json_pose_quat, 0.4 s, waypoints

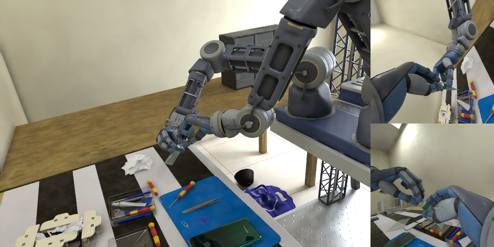R 706 -105 830, 1 98 -21, 83 11 54, 15, tips 12 26 104, 20 53 105, 5 54 105, -8 36 47. L 688 -87 855, 54 -34 -77, -27 79 -54, 0, tips 13 -33 105, 20 -45 105, 5 -45 105, -8 -36 49. Camera 916 557 1225, -31 -85 -42, -91 39 -11
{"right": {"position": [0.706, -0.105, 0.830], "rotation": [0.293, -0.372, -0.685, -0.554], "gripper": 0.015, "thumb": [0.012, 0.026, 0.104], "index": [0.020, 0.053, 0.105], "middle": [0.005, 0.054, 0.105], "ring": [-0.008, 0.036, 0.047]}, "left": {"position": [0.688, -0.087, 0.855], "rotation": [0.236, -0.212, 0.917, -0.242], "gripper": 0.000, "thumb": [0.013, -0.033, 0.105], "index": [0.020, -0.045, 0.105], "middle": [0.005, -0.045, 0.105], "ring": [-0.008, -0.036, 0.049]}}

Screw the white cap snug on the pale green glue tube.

{"right": {"gripper": 0.001, "thumb": [0.012, 0.034, 0.102], "index": [0.020, 0.050, 0.104], "middle": [0.005, 0.051, 0.104]}, "left": {"position": [0.687, -0.087, 0.855], "rotation": [0.315, 0.182, 0.923, -0.126], "thumb": [0.013, -0.040, 0.103], "index": [0.019, -0.043, 0.105], "middle": [0.005, -0.043, 0.104], "ring": [-0.008, -0.036, 0.048]}}
